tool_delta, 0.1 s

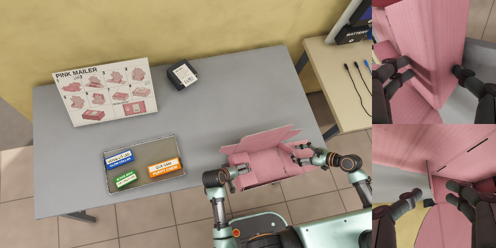R 513 1314 397, -67 64 39, -57 -9 -82, 36, tips 0 -27 145, 12 26 146, -12 26 146. L 244 1321 317, 55 76 34, -79 61 -7, 61, tips 0 36 144, 12 -44 146, -12 -39 146. Base. Camera 2185, 1 93 38, 100 -1 0

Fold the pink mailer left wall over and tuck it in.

R499504476499503510501t500500500i500499500m500500500 L502503505499500500485t500498500i500512500m500502500 B500500500
